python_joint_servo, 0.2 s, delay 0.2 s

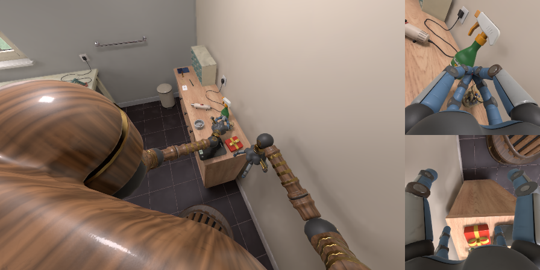R joints 35 34 -83 96 34 -99 -38, 586 -42 87, 0 0 -100, 0 100 0, 195, tips 0 -110 179, 109 0 179, 0 109 179, -109 0 179. L joints 63 30 -102 77 -68 -38 -81, 835 280 117, 98 14 -15, 17 -13 98, 4, tips 0 11 178, 11 0 178, 0 -12 178, -11 0 178. Torso joints 534. Camera 98 39 967, 48 30 -82, 52 -85 0
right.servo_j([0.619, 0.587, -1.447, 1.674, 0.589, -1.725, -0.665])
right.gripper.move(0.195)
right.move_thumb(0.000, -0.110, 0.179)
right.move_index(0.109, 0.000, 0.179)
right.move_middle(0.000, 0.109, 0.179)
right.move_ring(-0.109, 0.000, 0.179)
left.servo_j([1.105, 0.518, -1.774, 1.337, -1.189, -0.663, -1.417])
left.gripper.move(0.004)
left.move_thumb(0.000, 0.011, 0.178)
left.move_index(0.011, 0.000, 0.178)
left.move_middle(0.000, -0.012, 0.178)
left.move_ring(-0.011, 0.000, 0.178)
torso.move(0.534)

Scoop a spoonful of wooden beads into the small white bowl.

left.servo_j([1.142, 0.507, -1.770, 1.322, -1.257, -0.597, -1.182])
left.gripper.move(0.000)
left.move_thumb(0.001, 0.000, 0.171)
left.move_index(-0.006, 0.002, 0.168)
left.move_middle(-0.002, 0.001, 0.171)
left.move_ring(0.005, -0.002, 0.169)
